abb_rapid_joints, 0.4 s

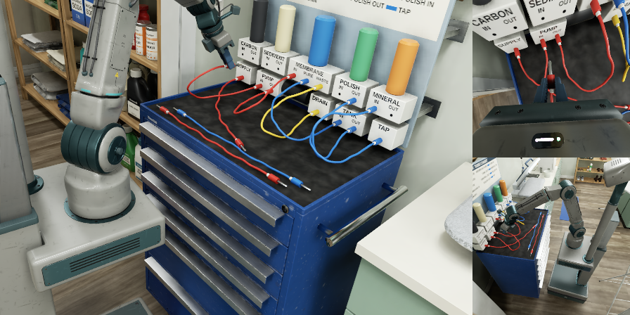R joints -33 17 -3 99 -24 43 51, 582 227 142, 49 -6 -87, -11 -99 0, 14. Torso joints 508. Base. Camera -207 -839 588, 54 67 -51, 81 -58 8
MoveAbsJ [-32.8,16.6,-3.2,98.7,-24.3,42.8,50.8], vmax, fine, tool0;
g_MoveTo 14.1;
Set_torso [507.8];
Set_base [0.0,0.0,0.0];

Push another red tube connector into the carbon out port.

MoveAbsJ [-27.5,26.0,2.4,85.6,-18.6,42.1,34.2], vmax, fine, tool0;
g_MoveTo 0.3;
Set_base [0.1,0.0,0.0];
